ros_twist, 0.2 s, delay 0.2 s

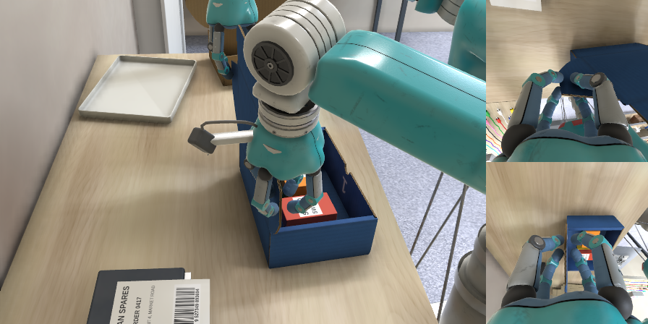R 537 -189 185, 0 16 -99, -67 73 12, 18, tips 0 -15 123, 17 0 123, 0 16 123, -17 0 123. L 551 130 178, -4 -17 -98, 63 -77 11, 19, tips 0 16 123, 16 0 123, 0 -17 123, -17 0 123. Base. Camera 698 552 573, -18 -77 -61, -97 23 0

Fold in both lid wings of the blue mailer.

right_twist: {linear: {x: 0.000, y: 0.000, z: 0.000}, angular: {x: 0.00, y: 0.00, z: 0.00}}
right_gripper: {position: 0.003}
right_thumb: {thumb_x: 0.000, thumb_y: 0.015, thumb_z: 0.000}
right_index: {index_x: -0.013, index_y: 0.000, index_z: 0.001}
right_middle: {middle_x: 0.000, middle_y: -0.018, middle_z: 0.001}
right_ring: {ring_x: 0.013, ring_y: 0.000, ring_z: 0.001}
left_twist: {linear: {x: 0.000, y: 0.000, z: 0.000}, angular: {x: 0.00, y: 0.00, z: 0.00}}
left_gripper: {position: 0.004}
left_thumb: {thumb_x: 0.000, thumb_y: -0.015, thumb_z: 0.001}
left_index: {index_x: -0.014, index_y: 0.000, index_z: 0.001}
left_middle: {middle_x: 0.000, middle_y: 0.014, middle_z: 0.001}
left_ring: {ring_x: 0.013, ring_y: 0.000, ring_z: 0.001}
cmd_vel: {linear: {x: 0.000, y: 0.000}, angular: {z: 0.00}}
